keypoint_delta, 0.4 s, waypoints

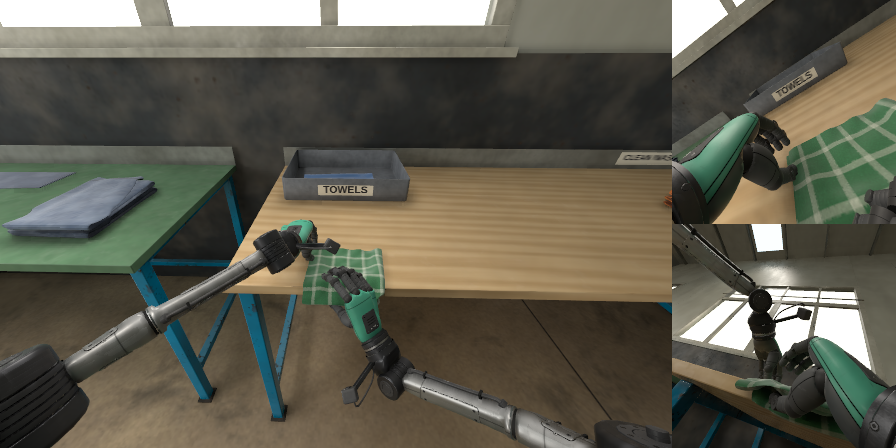R -16 431 419, -63 6 77, -1 -100 7, 44, tips 15 17 124, 21 76 125, 4 76 125, -12 77 121, -27 79 109. L -64 419 544, 16 89 42, -2 43 -90, 31, tips 15 -24 124, 21 -70 125, 4 -70 125, -12 -69 122, -27 -72 109. Base. Head 0 20. Camera 444, 0 53 85, 100 0 0

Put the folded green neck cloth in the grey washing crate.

R501502496500494501500504500t499503500i500496500m500497500r500497500l500497500 L500503501500501497500497505t499501500m500500500l500499500 B500500500 E500500
